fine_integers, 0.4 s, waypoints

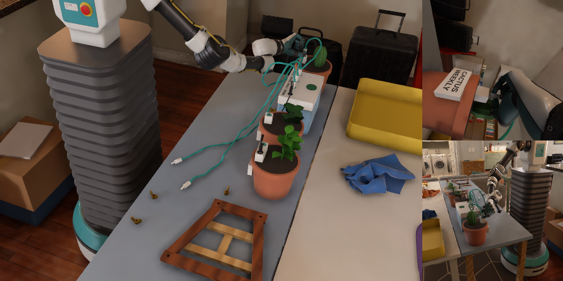R 444 -659 967, 22 -92 -33, 97 15 20, 0, tips 10 38 104, 19 58 107, 7 45 62, -11 43 56, -22 42 51. Base. Camera -1251 -876 1844, 73 27 -63, 37 -93 2
44447,-65902,96694,13921,14165,-7487,0,992,3777,10379,1872,5766,10741,661,4495,6221,-1060,4272,5599,-2208,4182,5052,0,0,0

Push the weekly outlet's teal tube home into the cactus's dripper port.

44004,-65867,94865,14047,14114,-7351,0,2126,6169,8691,2453,3049,8669,658,4493,6229,-1080,4275,5608,-2232,4175,5066,-18,20,-1
